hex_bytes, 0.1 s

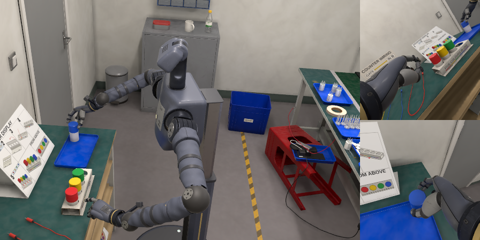R -514 1231 1854, -35 81 -47, -80 0 60, 64, tips 15 7 124, 24 86 125, 6 86 125, -10 40 66, -21 40 59. L -276 1220 1169, -52 79 32, 68 61 -40, 0, tips 33 -78 94, 29 -110 121, 5 -40 64, -10 -38 59, -22 -37 54. Base. Camera 1342, 4 53 85, 100 -7 0

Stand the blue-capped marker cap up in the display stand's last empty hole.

7FB80280A8008008006D48018118008007E88008007E8800800800800800800800800800800800800800FFF800800800800800800800800800800800800800800800800800800
